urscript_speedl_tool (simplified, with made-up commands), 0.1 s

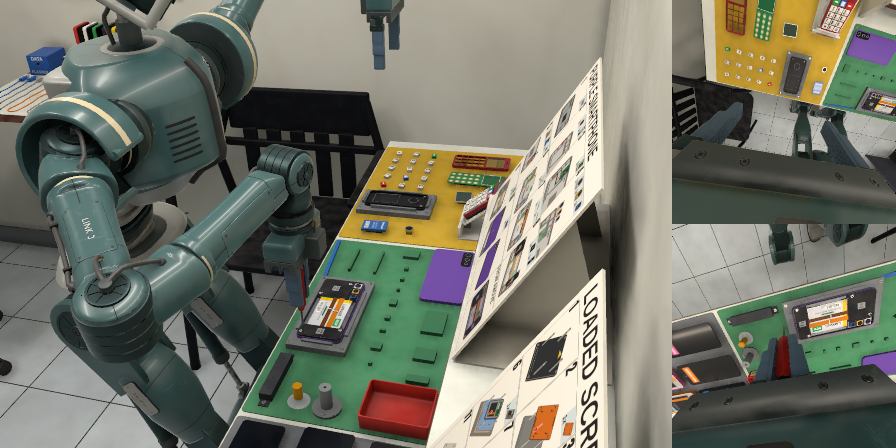R -98 641 877, 0 100 0, 31 0 95, 14. L 70 439 1369, 0 100 0, -29 0 -96, 110. Base. Camera 759, -3 51 86, 100 7 0

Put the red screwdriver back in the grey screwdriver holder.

right: speedl(in_tool([-0.040, -0.104, -0.028, 0.03, -0.06, -1.93]), a=5)
right: rq_move(255)
left: speedl(in_tool([0.000, 0.000, 0.000, 0.00, 0.00, 0.00]), a=5)
left: rq_move(0)
set_base([0.000, 0.000, 0.00])
